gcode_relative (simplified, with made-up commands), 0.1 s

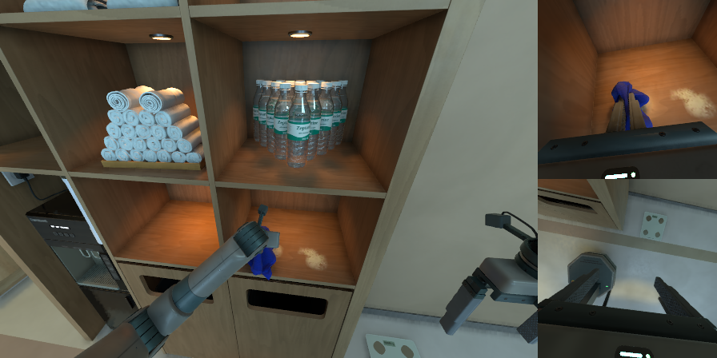R 383 -385 1074, 0 0 -100, 0 -100 0, 128. L 705 82 945, 72 -3 -69, -5 -100 0, 9. Base. Head 6 29. Camera 145 7 1508, 87 9 -48, 10 -99 0

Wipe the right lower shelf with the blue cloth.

T2 G91 G1 X22.6 Y2.5 Z-2.7 A0.0 B-0.6 C1.2 S4.1
